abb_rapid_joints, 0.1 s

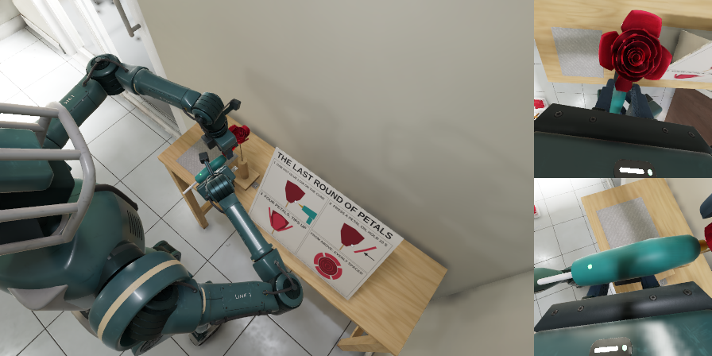R joints 46 34 -66 121 -130 66 -7, 393 10 139, 26 57 -78, 96 -19 19, 44. L joints 93 15 -89 93 -92 90 68, 455 -4 239, 9 -2 -100, -17 -99 1, 30. Torso joints 446. Base. Camera 141 -444 1062, 35 31 -89, 65 -76 -1
T_ROB_R: MoveAbsJ [45.8,34.2,-66.3,121.2,-130.1,65.7,-6.7], vmax, fine, tool0;
T_ROB_R: g_MoveTo 44.2;
T_ROB_L: MoveAbsJ [92.8,14.8,-88.8,92.7,-91.9,89.6,68.3], vmax, fine, tool0;
T_ROB_L: g_MoveTo 30.3;
Set_torso [445.6];
Set_base [0.0,0.0,0.0];

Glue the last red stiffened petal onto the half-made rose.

T_ROB_R: MoveAbsJ [45.8,34.2,-66.2,121.3,-130.1,65.7,-6.6], vmax, fine, tool0;
T_ROB_R: g_MoveTo 43.0;
T_ROB_L: MoveAbsJ [93.3,14.3,-88.4,91.5,-91.4,90.0,67.9], vmax, fine, tool0;
T_ROB_L: g_MoveTo 29.7;
Set_base [0.1,-0.2,0.0];
